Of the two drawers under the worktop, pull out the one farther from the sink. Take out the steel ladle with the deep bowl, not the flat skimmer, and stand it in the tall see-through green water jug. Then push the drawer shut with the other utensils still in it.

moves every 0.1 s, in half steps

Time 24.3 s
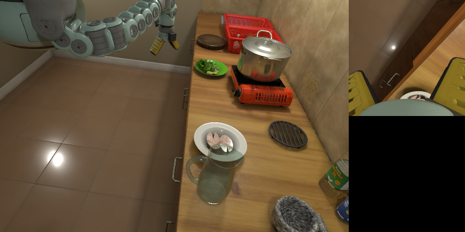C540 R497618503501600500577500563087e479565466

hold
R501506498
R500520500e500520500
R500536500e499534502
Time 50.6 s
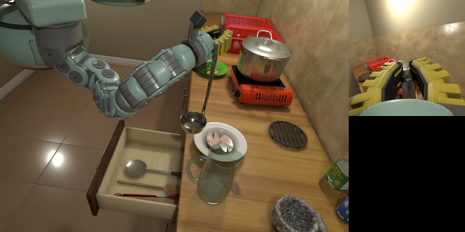C540 R535554393572480567568498427011e474596369

R568498422504534495500
R565500425504532495500
R558500429505530497500
R549498439505526497500
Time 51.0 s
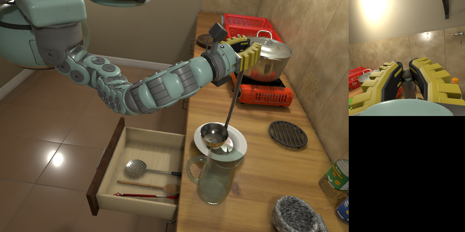C540 R549553377583474549550498414011e480593370

R539500451502522499500
R529502465501518498500
R520502474501512498500
R512502487500506500500
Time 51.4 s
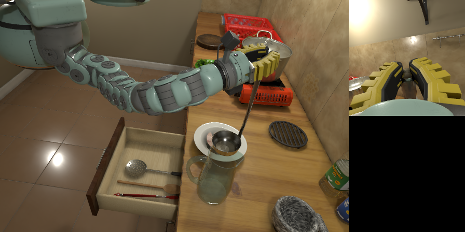C540 R556553368588472538539499408011e483591370

R505500495
R502500499
hold
hold
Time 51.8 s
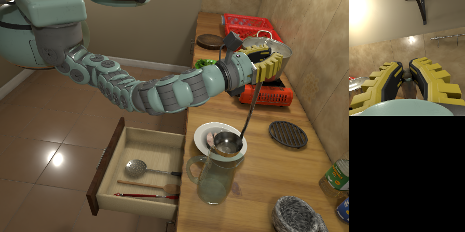C540 R556553367589472537538499408011e483590370

R500506500
R500514500501502502500
R500528500
R502538501499500502500
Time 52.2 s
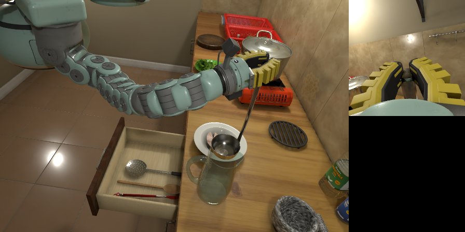C540 R556556367589473536537500407011e483593370

R502546501
R500548500
R501554498
R501554498
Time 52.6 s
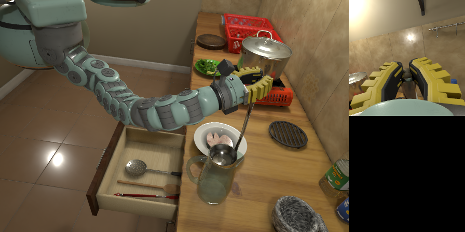C540 R557568367589473536537500407011e481602369

R501560498
R498566499499498504500
R498578499
R498586499499500502500
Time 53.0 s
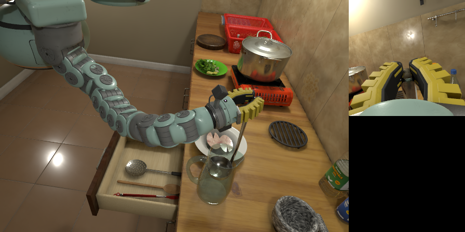C540 R557581367589474536538500407011e479613369

R499586502
R502584501499500502500
R506570502499500504500
R508560502498500508500
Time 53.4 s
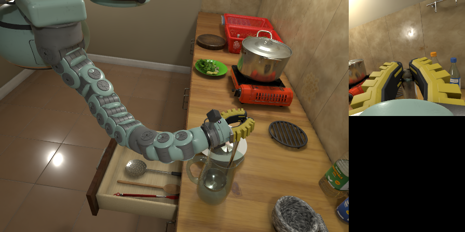C540 R557601367590475536538500407011e476624370

R512550503498500508500
R511540505498500508500
R511528505496500507500
R507518504
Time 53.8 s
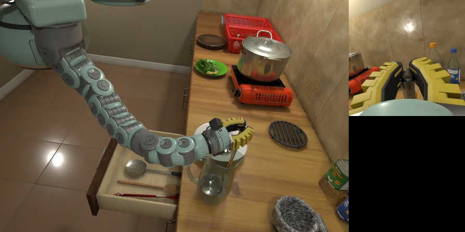C540 R560609368591480537538500407011e477626371

R504508501499500502500
hold
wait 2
R500502500500500500527
hold
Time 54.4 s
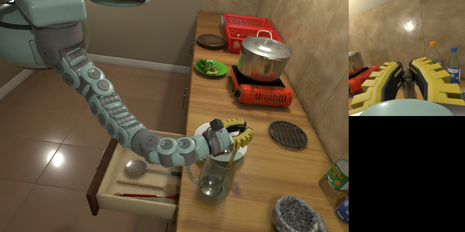C540 R560609368591480537538500407011e477626371

hold
hold
R500500500
hold
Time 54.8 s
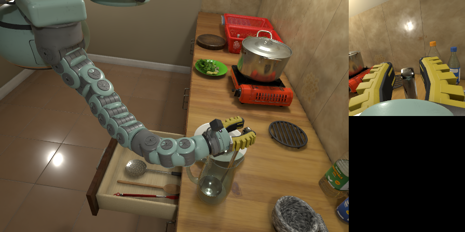C540 R560610368591481537538500407038e477626371

hold
hold
R496500499
R479500492
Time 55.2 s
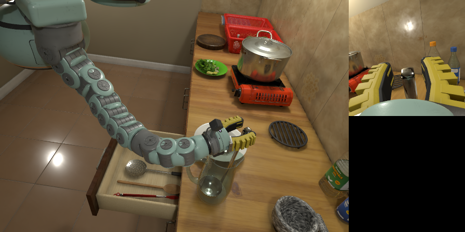C540 R559609368591481537538500407042e477626371

R459502484500500500471
R433508479500502500500
R414518482499502502500
R406538494501504504500
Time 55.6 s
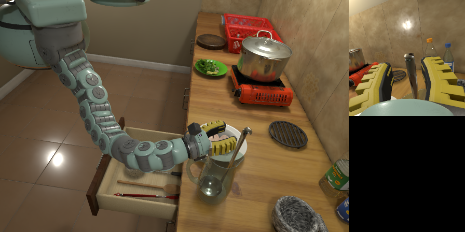C540 R544613364592483534535500406041e464633368

R407550507502506507500e397550504
R409556512502506507500e393542509
R409556512500506506500e397536512
R410554510500508506500
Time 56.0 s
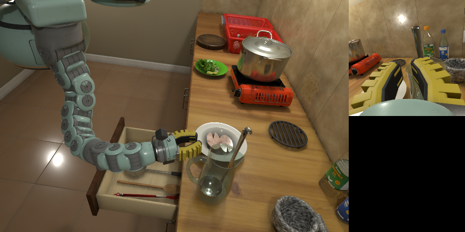C540 R524625366595489529529502404015e441642370

R409554512500506506500
R409556512502506507500
R408556509502508507500
R408556509500508506500
